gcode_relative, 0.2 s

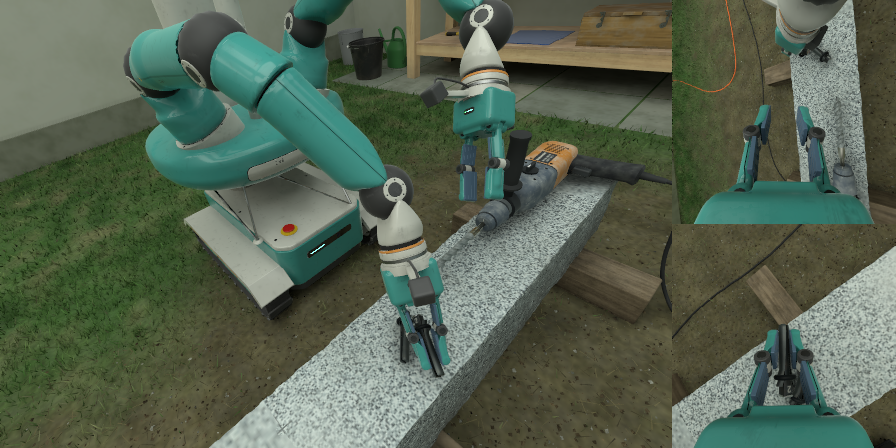R 723 -165 323, 51 -23 -83, -55 -83 -11, 13. L 672 11 479, 37 -52 -77, -86 13 -50, 34. Camera 865 -382 762, -65 45 -61, 65 74 -15

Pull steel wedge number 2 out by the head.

T1 G91 G1 X-13.2 Y-0.5 Z11.4 A7.4 B1.2 C2.2 S0.4
